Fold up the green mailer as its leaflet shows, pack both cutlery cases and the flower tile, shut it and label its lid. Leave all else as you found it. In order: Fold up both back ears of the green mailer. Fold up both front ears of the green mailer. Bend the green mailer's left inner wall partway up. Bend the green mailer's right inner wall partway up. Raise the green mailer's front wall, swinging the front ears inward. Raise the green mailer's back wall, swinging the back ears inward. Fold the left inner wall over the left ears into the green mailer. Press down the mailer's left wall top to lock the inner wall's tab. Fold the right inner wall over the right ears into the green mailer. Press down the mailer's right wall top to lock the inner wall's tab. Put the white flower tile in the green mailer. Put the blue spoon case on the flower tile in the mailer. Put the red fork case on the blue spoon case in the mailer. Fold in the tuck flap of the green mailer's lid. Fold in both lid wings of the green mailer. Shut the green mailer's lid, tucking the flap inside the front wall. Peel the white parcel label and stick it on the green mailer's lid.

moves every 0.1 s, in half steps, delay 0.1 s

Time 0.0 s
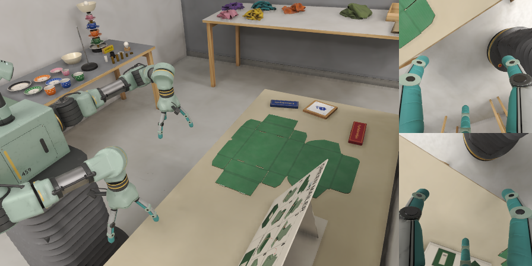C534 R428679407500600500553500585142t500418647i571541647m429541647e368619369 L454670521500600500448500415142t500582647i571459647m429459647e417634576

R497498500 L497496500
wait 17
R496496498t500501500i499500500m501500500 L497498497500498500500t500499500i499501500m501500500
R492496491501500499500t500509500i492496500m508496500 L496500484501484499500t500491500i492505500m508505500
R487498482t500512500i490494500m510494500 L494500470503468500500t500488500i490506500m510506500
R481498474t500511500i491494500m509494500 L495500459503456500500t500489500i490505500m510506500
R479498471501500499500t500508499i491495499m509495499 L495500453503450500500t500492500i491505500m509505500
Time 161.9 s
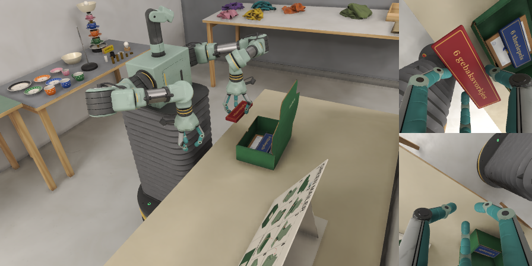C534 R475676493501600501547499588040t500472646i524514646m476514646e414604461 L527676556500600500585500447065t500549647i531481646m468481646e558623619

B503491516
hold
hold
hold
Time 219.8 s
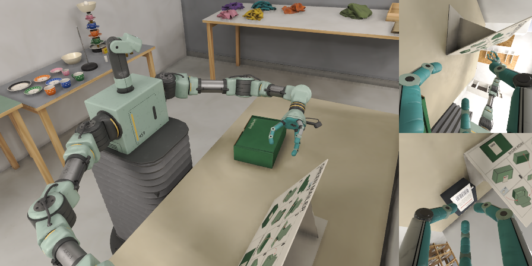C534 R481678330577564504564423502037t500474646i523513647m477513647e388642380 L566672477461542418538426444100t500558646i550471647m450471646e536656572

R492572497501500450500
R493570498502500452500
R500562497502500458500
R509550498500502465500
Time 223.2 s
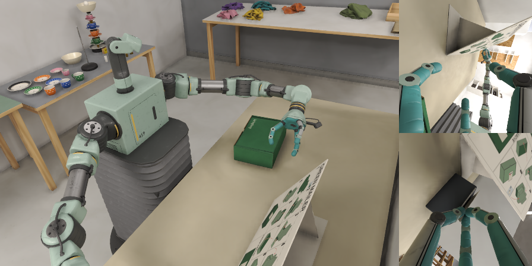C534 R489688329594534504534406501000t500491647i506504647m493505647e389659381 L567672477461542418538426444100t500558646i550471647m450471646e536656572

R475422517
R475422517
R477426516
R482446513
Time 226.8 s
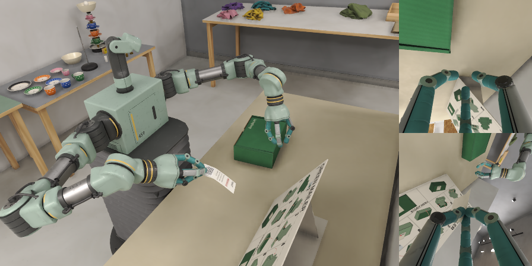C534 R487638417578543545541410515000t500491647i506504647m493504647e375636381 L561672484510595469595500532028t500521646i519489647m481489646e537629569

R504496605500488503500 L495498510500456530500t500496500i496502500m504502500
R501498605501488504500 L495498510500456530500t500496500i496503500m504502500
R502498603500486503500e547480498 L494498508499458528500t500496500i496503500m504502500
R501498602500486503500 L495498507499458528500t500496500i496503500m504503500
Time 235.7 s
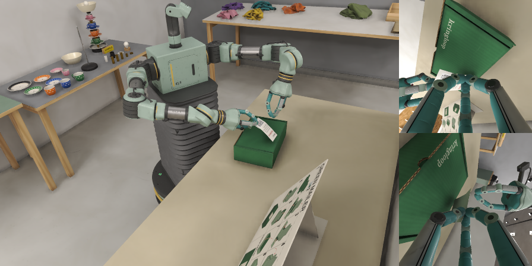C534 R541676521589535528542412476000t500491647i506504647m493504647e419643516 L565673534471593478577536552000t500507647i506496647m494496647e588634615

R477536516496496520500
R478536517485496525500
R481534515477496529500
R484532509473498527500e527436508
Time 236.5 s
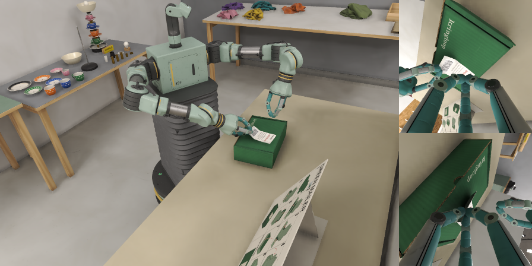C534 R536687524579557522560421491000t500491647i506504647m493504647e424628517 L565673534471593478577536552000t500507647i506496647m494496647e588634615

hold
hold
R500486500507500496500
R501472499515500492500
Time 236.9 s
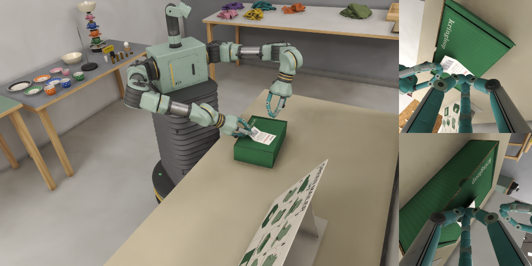C534 R536688524578558522561421492000t500491647i506504647m493505647e424628518 L565673534471593478577536552000t500507647i506496647m494496647e588634615

R507460496521500484500
R512452495524500476500
R523444493519494467500
R529444493513486464500
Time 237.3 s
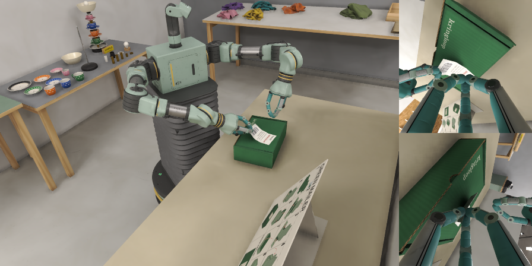C534 R538682523583549527554417484000t500491647i506504647m493504647e420637516 L565673534471593478577536552000t500507647i506496647m494496647e588634615

R517466498507480475500
R498496507503478492500
R481520512497484508500
R475532514491490519500
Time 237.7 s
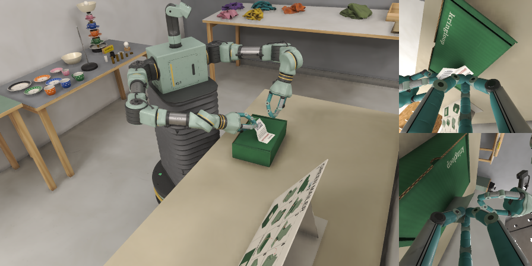C534 R540677523585537538546412485000t500491647i506505647m493504647e422646516 L565673534471593478577536552000t500507647i506496647m494496647e588634615

R478536512485494525500 Lm504503497
R481534509480496526500
R486534505478498523500
R489534502478500517500
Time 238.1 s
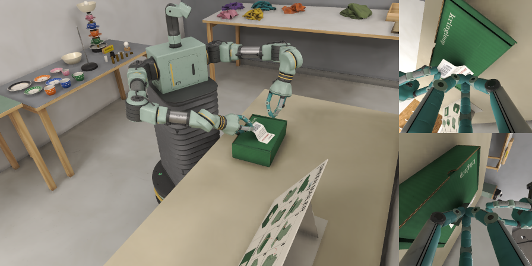C534 R537684525577552537558419495000t500491648i507503647m495506647e423639516 L565673534471593478577536552000t500507647i506496647m493496647e588634615

R493526501483500511500i494497497
Lm505503497
hold
hold
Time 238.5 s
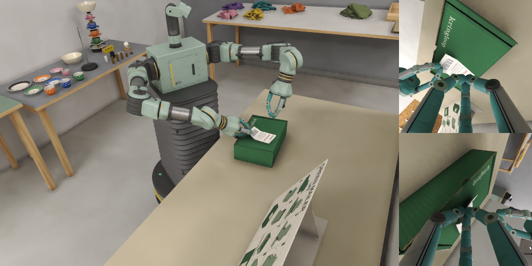C534 R536688525575558533561421500000t500491648i506503647m494505647e424636517 L565673534471593478577536552000t500507647i506496647m493496647e588634615

Lt500497498
hold
R501494501500508500500
R508488500500522500500
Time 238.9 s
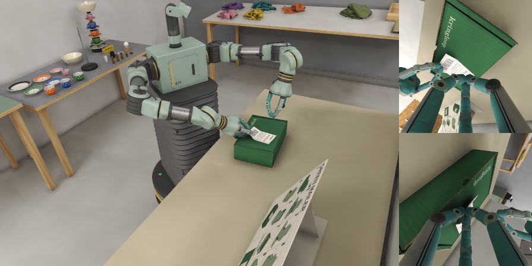C534 R536688525575558531562421500000t500491648i506503647m494505647e424635517 L565673534471593478577536552000t500508647i506496647m493496647e588634615

R513478499499528499500
R514466498
R514456495497512494500
R517450492496504490500
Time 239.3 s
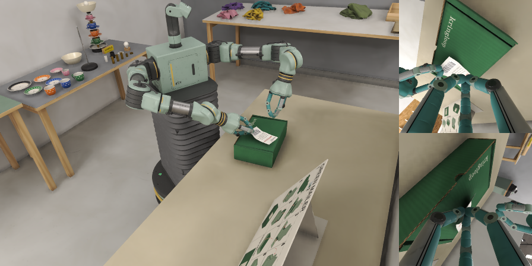C534 R539683524579558522560420493000t500491647i506503647m494505647e425628518 L565673534471593478577536552000t500508647i506496647m493496647e588634615

R522448488494502484500
R528446486492500483500
R529446487492500483500
R527444489492500485500
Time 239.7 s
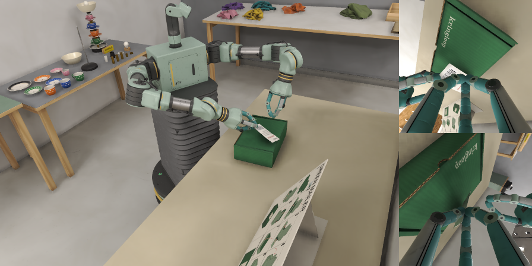C534 R543676522583552520554416496000t500491647i506503647m494505647e426627518 L565673534471593478577536552000t500508647i506496647m493496647e588634615

R520446492494500487500
R510446496
R500450500496500493500
R493452504
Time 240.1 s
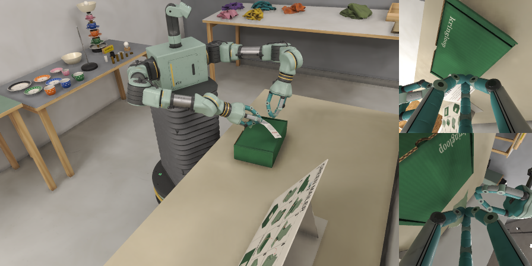C534 R546667520586548518549413499000t500491647i506503647m494505647e426625519 L565673534471593478577536552000t500508647i506496647m493496647e588634615

R488462505
R491474505
hold
hold
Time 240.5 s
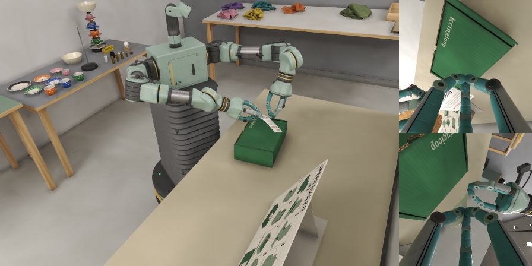C534 R545663521586547518548412499000t500491647i506503647m494505647e425622519 L565673534471593478577536552000t500508647i506496647m493496647e588634615

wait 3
R496496501
Lt500496498
hold
hold
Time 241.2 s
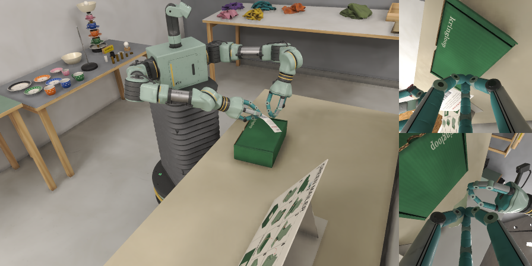C534 R545663521586547518548412499000t500491647i506503647m494505647e425622519 L565673534471593478577536552000t500508647i506496647m493496647e588634615

R493508504514496495500
R486522505527492491500
R480534505540488488500
R477538505543486485500
R478536506545486484500
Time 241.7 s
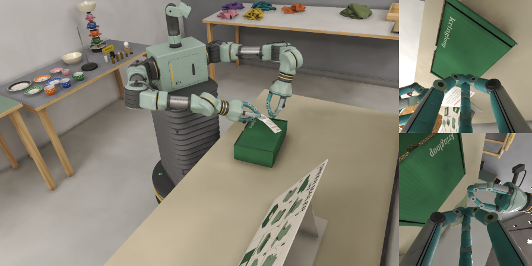C534 R543667522587539530544411486000t500491647i506503647m494505647e422637516 L565673534471593478577536552000t500508647i506496647m493496647e588634615

R478538509545486484500
R478536509545486484500
R480536508543488485500
R486524505532490487500
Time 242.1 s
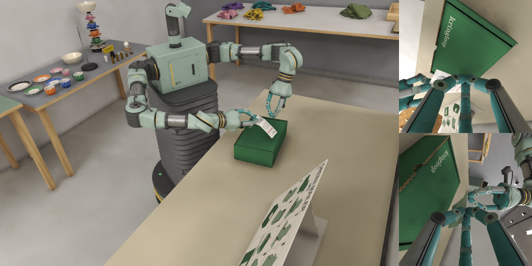C534 R540673523587522544538413468000t500491647i506503647m494505647e421655517 L565673534471593478577536552000t500508647i506496647m493496647e588634615

hold
hold
R497498503 Li496502497
hold
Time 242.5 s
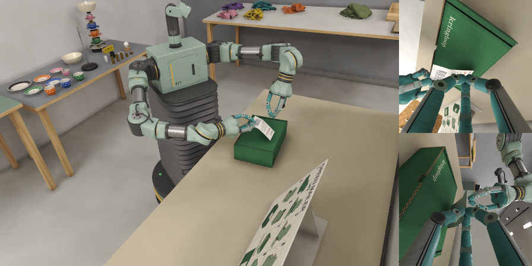C534 R539674523586515548536415462000t500491647i506503647m494505647e421660518 L565673534471593478577536552000t500508647i506496647m493496647e588634615

hold
R499502501506504497500
R499506501512506495500
R499512501
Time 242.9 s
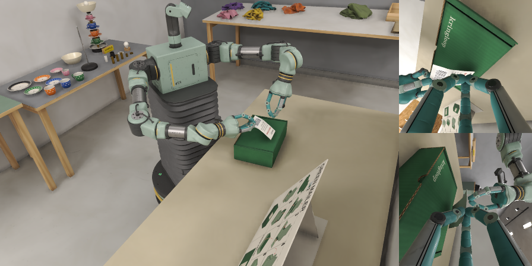C534 R539675523587514547536415461000t500491647i506503647m494505647e421662518 L565673534471593478577536552000t500507646i507496647m493496647e588634615

R499516501e505534509
R497518503497500503500
R494518505490496507500
R490518507481494515500
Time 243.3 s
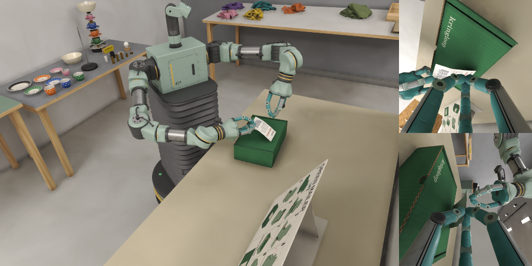C534 R539678523588512546534416458000t500491647i506503647m494505647e421665519 L565673534471593478577536552000t500507646i507496647m494496647e588634615

R485520508472492520500
R487522506466490525500 Li495503497
R487522506462488527500
R490522507459488529500
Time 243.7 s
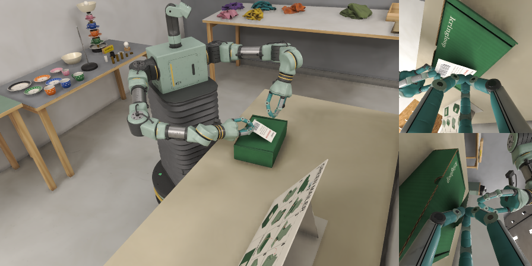C534 R537682524584528547545415472000t500491647i506503647m494505647e421656517 L565673534471593478577536552000t500507646i507496647m493496647e588634615

R493520507459488529500
R494518505458488531500
R497516506462488529500
R497510506471492521500
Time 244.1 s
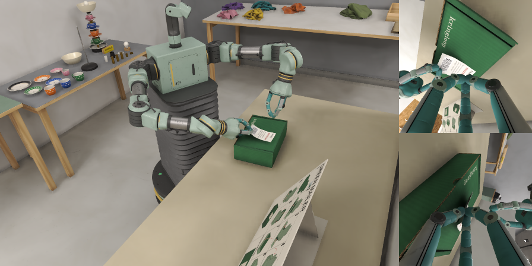C534 R536687525573554543561421496000t500491647i506503647m494505647e426644517 L565673534471593478577536552000t500507646i507496647m493496647e588634615

R497504503
hold
R497498500499500501500
hold
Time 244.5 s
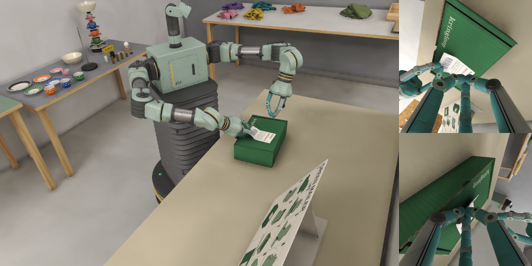C534 R536688525569560540565424503000t500491648i506503647m494505647e428639517 L565673534471593478577536552000t500507646i507496647m493496647e588634615

hold
L476516476
L454534450
L433552426
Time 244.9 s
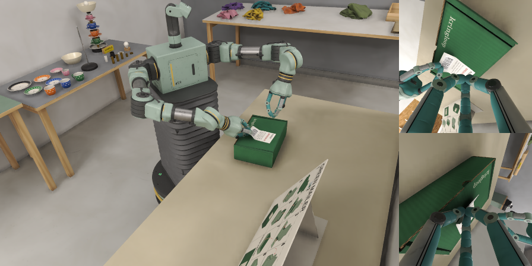C534 R536688525569560540565424503000t500491648i506503647m494505647e428639517 L564674533471593478577537552000t500507646i507496647m493496647e586635612

L430558423
L442564445
L460566471
L479560492
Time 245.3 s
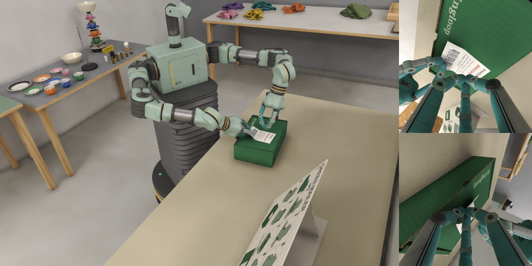C534 R536688525569560540565424503000t500491648i506503647m494505647e428639517 L554684521471593479578536552000t500507646i507496647m493496647e580641603

L490546501
L497526503
Lt500498499
L497512503501500501500t500496498i491506495m508506495
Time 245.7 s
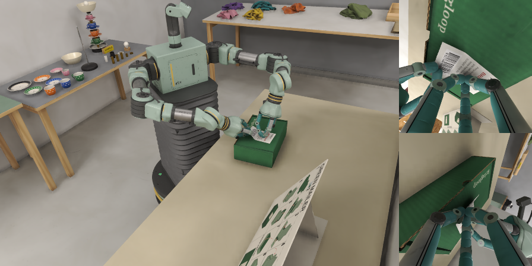C534 R536688525569560540565424503000t500491648i506503647m494505647e428639517 L553690521471593478577537552000t500505645i507495647m494495647e581644603

Lt500489493i482511487m518512487
L496510501t500482488i474516478m526516478
hold
R499496501501500501500t500503499i497498499m502498499
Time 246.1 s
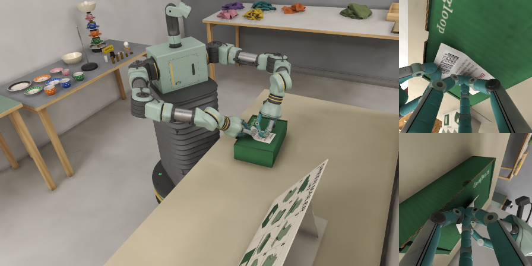C534 R536688525569560540565424503000t500491648i506503647m494505647e428639517 L553690521470593478577537552000t500504644i505495646m495495646e581645603

R500494503503500506500t500500499i500499500m501500500 Li474516479
R503494503502500509500t500498500i501501500m499501500 Lt500482489m525516479
R504492502502500511500t500497500i502502500m497501500 Lm526516479
R504492502504500513500t500496500i503503500m496502500
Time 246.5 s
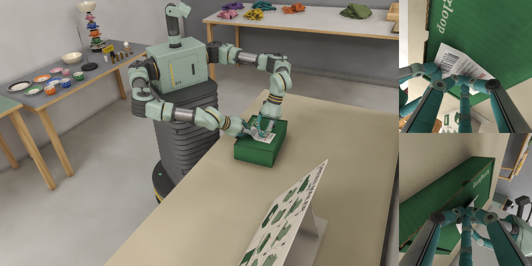C534 R537687525567562541568426502004t500489648i508504647m493506647e430638518 L553690521470593478577537552000t500504644i505495646m495495646e581645603

R506492500504500513500t500494500i506504500m494503500 Lt500481489i473517479m526517479
R504494502504500510500t500495499m495502500
Rm497501500
Rt500498499
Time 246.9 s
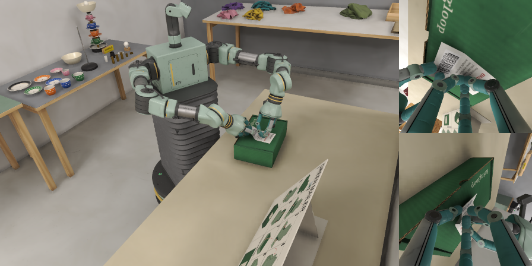C534 R538687525563565542572430501015t500483647i512507647m488508647e433636519 L553690521470593478577537552000t500504645i505495647m495495646e581645603

R493496501t500500499m499499500
hold
R490496501t500501499i500500499
R490496504
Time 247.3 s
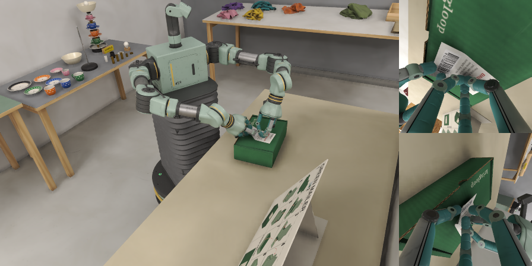C534 R538687525563566542572431501016t500483646i514508647m487508647e433636519 L553690521470593478577537552000t500504645i505495647m495495646e581645603

Rt500501500
Rt500501500
R493494501t500502500
hold
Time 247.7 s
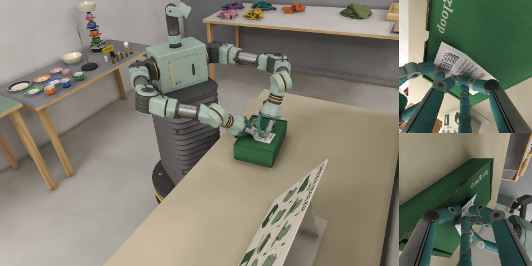C534 R537687525563566542572431501015t500484646i513508646m487508647e433635518 L553690521470593478577537552000t500503645i505495647m494495646e581645603

hold
hold
R493496501
R491496502
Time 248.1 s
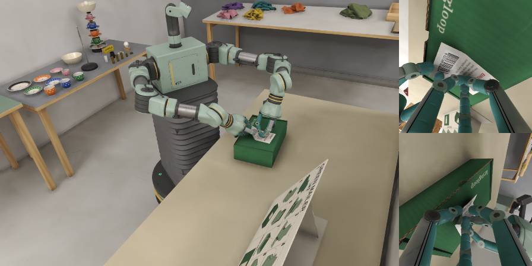C534 R537687525563566542572431501015t500485646i513508646m487508647e432635518 L553690521470593478577537552000t500503645i505495647m494495646e581645603

R489496502
hold
R489494502
hold
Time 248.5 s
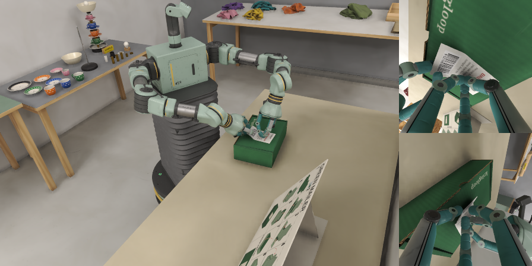C534 R535686526563566542572431501014t500485646i513508646m487508647e431635518 L552690521470593478577537552000t500504645i505495647m494495646e581645603

hold
hold
Rt500499500
hold
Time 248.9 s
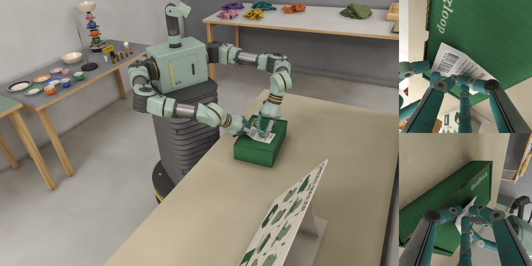C534 R535686526562566542572431501014t500485646i513508646m487508647e431635518 L553690521470593478577537552000t500504645i505495647m494495646e581645603

hold
R499498499
hold
hold
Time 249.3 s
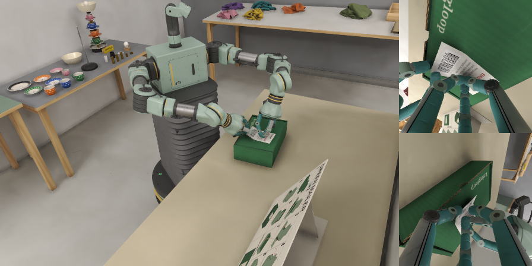C534 R535686526563566542572431501015t500484646i513508646m487508647e431635518 L553690521470593478577537552000t500504645i505495647m494495646e581645603

hold
R494498503
R488496505
R479494503
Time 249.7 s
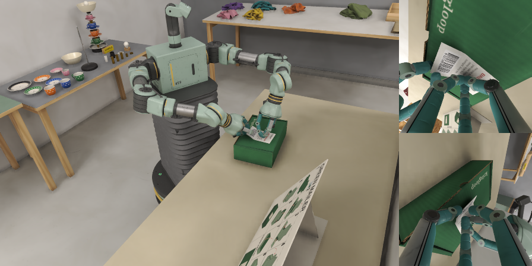C534 R535686526562566542572431501015t500484646i513508646m487508647e431635518 L553690521470593478577537552000t500503645i505495647m494495646e581645603

R470490500
R461480493
R455468484
R449448468
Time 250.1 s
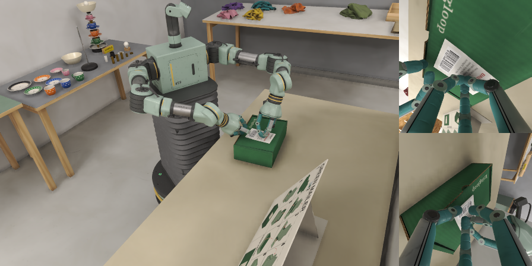C534 R530684525563566542572431501015t500484646i513508646m487508647e425633517 L553690521470593478577537552000t500504645i505495647m494495646e581645603

R450436457
R462446461
hold
R490488492
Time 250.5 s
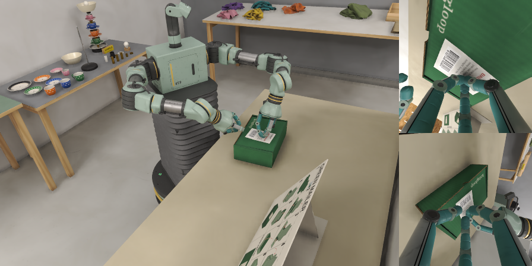C534 R523676519563566542572431500015t500484646i513508646m487508647e420629517 L552690521470593478577537552000t500504645i505495647m494495646e581645603

hold
hold
R499498501
R494492478497500506500t500491500i508505500m492505499 L496506501
R483484437492502515500t500483500i515509500m485509499 L496498501
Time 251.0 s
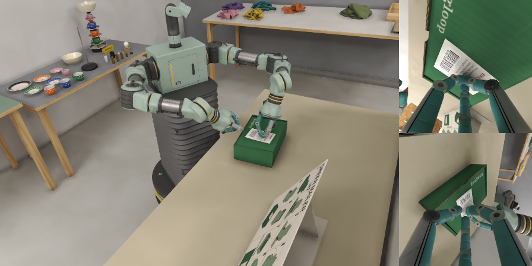C534 R523676519563566542572431501015t500484646i513508646m487508647e420629517 L552690521470593478577537552000t500504645i505495647m494495646e581645603

R474474397486506523500t500480500i518510500m482511500 L504494496500502500500
R466468374483506529500 L526494487
R465466378483506529500 L536496483
R470470395485506525500i503502500 L532500487
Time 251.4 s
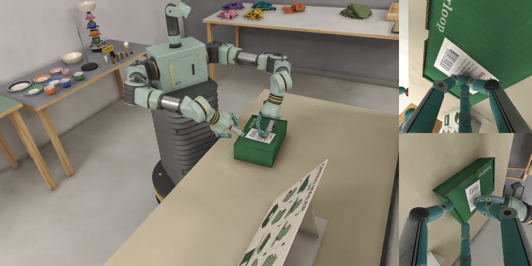C534 R519673503555575536580440503055t500464646i531517646m470518647e428623519 L554690520470593478578537551000t500504645i505495647m494495647e580644602

R474474412488506522500 L514506495m527517478
R478478425488504519500 L503510500
R484484450
R491490476
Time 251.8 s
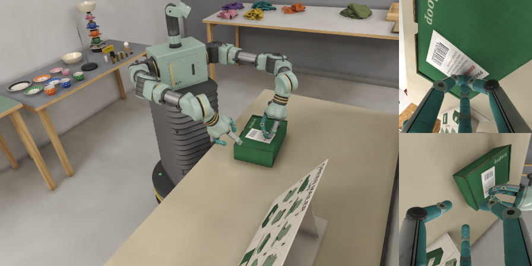C534 R515669487545584529587451505059t500463646i532519646m468519647e442622524 L557690518470593478578537551000t500503645i505495647m495495647e579644601

L499502501
L496494504
L478494512
L456496523
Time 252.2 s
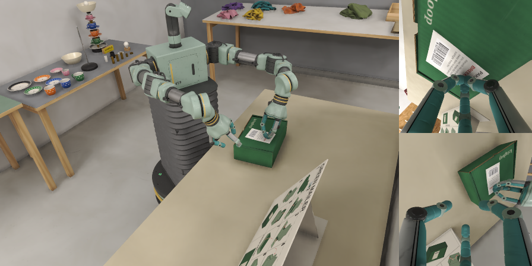C534 R514668485544585529588452505059t500463646i532519646m468519647e444623524 L557690518470593478578537551000t500504645i505495647m495495647e579643601

L435498532
L425498539
L425498539
L429500535
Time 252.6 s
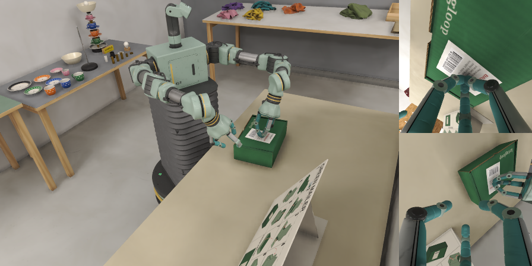C534 R515668485544585529588452505059t500463646i532519646m468519647e444623524 L548690523470593478578537551000t500504645i505495647m495495647e581645604

L449506525
L470512514
L488512508
hold
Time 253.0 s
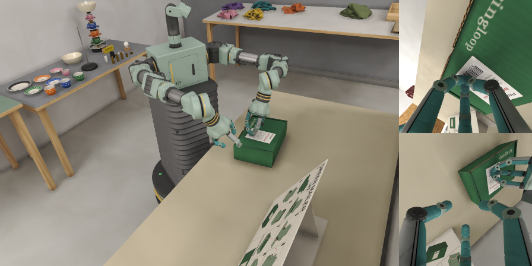C534 R515668485544585529588452505059t500463646i532519646m468519647e444623524 L541690526470593478578537551000t500504645i505495647m495495647e582646605

L497502503
L497492503
L497474503
L497458503
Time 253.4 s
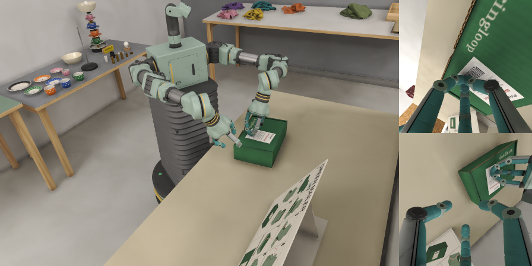C534 R515668485544585529588452505059t500463646i532519646m468519647e444623524 L540690527470593478578537551000t500504645i505495647m495495647e582646605

L497458503
hold
L499488501
hold
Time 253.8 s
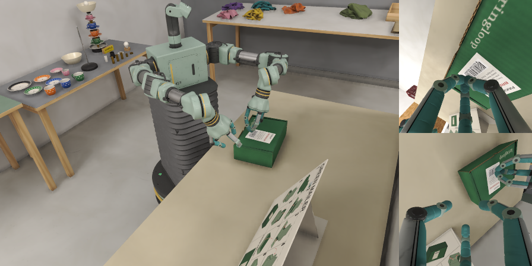C534 R515668485545585529588452505059t500463646i532519646m468519647e444623524 L540685527470593478578537551000t500504645i505495647m495495647e582643605

hold
Lt500483490i476516481m524515481
Lt500490494i484511489m516510489
L498492504t500494496i488508492m512507492
L505470514t500503498i497502496m503502496
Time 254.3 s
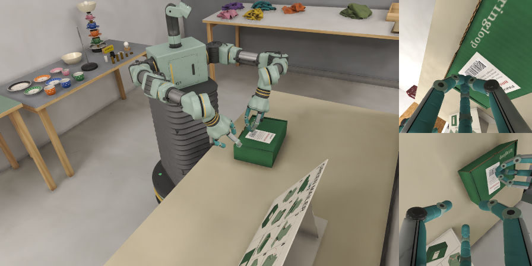C534 R515668485544585529588452505059t500463646i532519646m468519647e444623524 L540684527470593478578537551000t500506646i506496647m494496647e582643605

L514444533t500518500i513492499m487492499
L527436562t500523500i523486500m477486500
L535444589t500526501i523486501m477486501
L542458608t500516501m484491501
